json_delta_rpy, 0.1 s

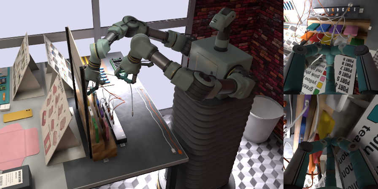R 670 -226 249, 30 -5 -95, 91 -29 30, 0, tips 0 -8 146, 7 4 147, -7 4 147. L 537 -64 387, 10 -43 -90, -25 86 -44, 0, tips 0 7 134, 7 -4 134, -6 -5 134. Base. Camera 1034 944 1116, -41 -70 -59, -87 49 3

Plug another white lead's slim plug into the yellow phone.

{"right": {"position": {"x": 0.7, "y": -1.0, "z": 0.3}, "rotation": {"roll": 0.3, "pitch": 0.2, "yaw": 0.0}}}
